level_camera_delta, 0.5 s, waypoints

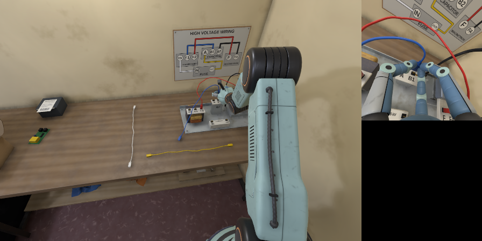R 227 562 787, -10 40 91, 99 -2 12, 4, tips 0 -20 145, 3 2 146, -6 2 147. Base. Head -33 45. Camera 742, 0 71 70, 100 0 0

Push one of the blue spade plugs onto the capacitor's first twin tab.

R501514511502500502532t500526485i467481467m537480463 B500500500 E500500
